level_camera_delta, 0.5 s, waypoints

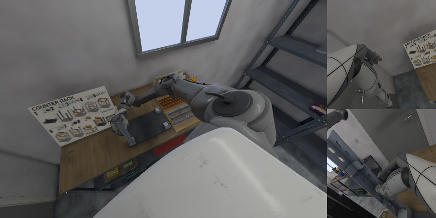R -230 581 264, 48 32 -82, -86 -2 -51, 2, tips 17 40 134, 25 59 135, 6 58 135, -12 57 131. L -649 157 -11, 0 100 0, 67 0 -74, 104, tips 9 10 133, 25 -112 135, 7 -113 135, -11 -113 131. Base. Head -42 53. Camera 1590, 0 80 60, 100 0 0

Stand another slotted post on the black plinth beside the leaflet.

R500500500500500500516t499493500i500509501m500509500r500511500 L500500500 B500500500
